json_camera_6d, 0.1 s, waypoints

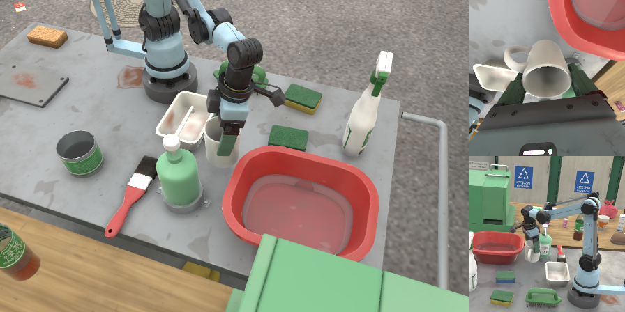R -27 -47 807, -21 62 76, 13 78 -61, 81. Camera 741, -1 -61 -79
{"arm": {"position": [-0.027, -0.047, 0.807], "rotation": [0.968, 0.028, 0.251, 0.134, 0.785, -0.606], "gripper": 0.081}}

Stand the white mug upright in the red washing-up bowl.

{"arm": {"position": [0.003, -0.103, 0.785], "rotation": [0.945, -0.064, 0.322, 0.253, 0.765, -0.592], "gripper": 0.067}}
